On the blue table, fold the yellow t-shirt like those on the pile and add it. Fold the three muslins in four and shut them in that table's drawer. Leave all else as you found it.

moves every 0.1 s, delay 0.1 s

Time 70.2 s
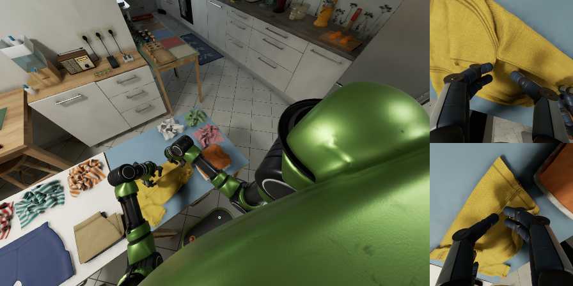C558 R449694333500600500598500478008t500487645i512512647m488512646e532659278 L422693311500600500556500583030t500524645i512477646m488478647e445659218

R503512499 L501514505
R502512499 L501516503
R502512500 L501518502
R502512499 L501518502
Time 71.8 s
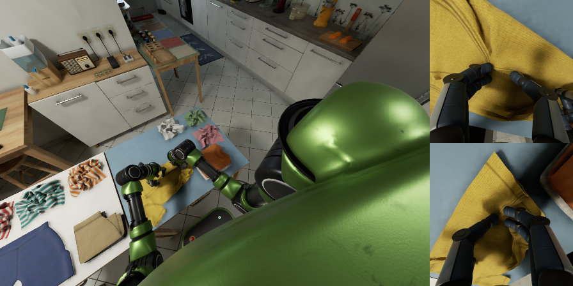C558 R450702333500600500598500478008t500487645i512512647m488512646e534660277 L422703314500600501558499581030t500523645i512477646m488477646e444659220

Lt500502501
Rt500499500
Li500500501
R501500499
R503500497
R505500494t500499500
R507501492t500499500
R508500490
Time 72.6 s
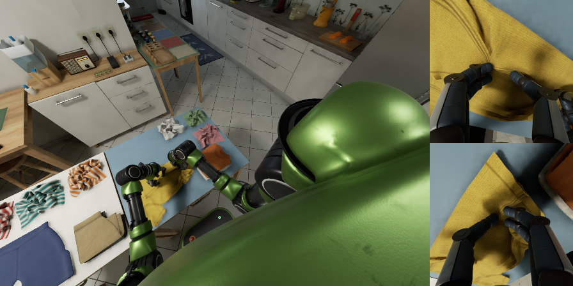C558 R450702333500600500598500478008t500487645i512512647m488512646e535660276 L422703314500600501558499581030t500524646i512477647m488477647e444659220

R508500489
R509500488 Lt500503500
R509500489
R509501488
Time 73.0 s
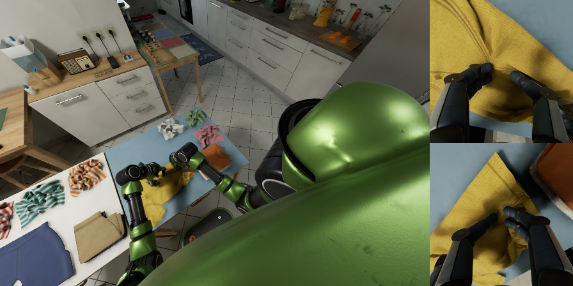C558 R453702329500600500597501478009t500486646i512512647m488512646e538660274 L422703314500600501558499581030t500524645i512477647m488477647e444659220

R510501488t500501500
R510501488
R511501488 Lt500501501
R511501488t500502500
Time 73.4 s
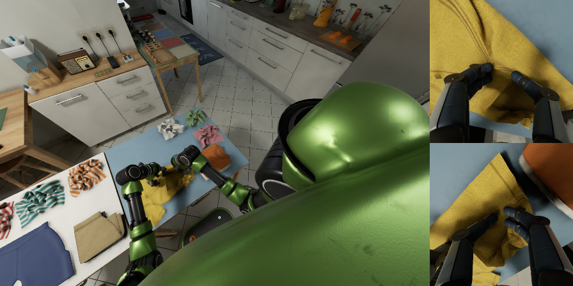C558 R456702326499600500597501478010t500485646i512512646m488512646e542660271 L422703314500600501558499581031t500525645i512477647m488477647e444659220

R512501487 Lt500500501
R512501487
R512501487t500503499
R513502488t500504499 Li500499500
